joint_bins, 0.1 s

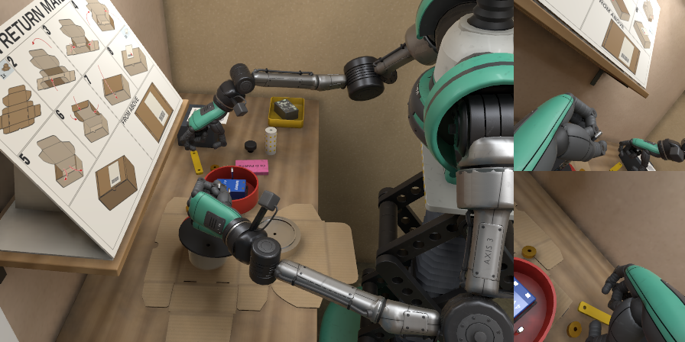R joints 39 20 -35 81 30 -65 8, 596 -104 77, 0 0 -100, 93 38 0, 27, tips 16 19 107, 16 77 110, 6 43 74, -10 40 66, -21 39 59. L joints -7 43 -2 109 128 -26 -13, 480 184 224, 22 -96 -17, -95 -18 -25, 0, tips 9 -38 125, 20 -38 72, 6 -37 71, -9 -37 59, -22 -38 55. Torso joints 319. Base. Camera 238 883 839, 17 -76 -62, -98 -22 0

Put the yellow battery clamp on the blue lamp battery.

134 126 128 109 139 137 109 50 128 131 128 128 126 127 128 128 126 128 128 126 128 128 127 128 128 128 128 128 128 128 0 128 128 128 128 128 128 128 128 128 128 128 128 128 128 128 128 128 128 128
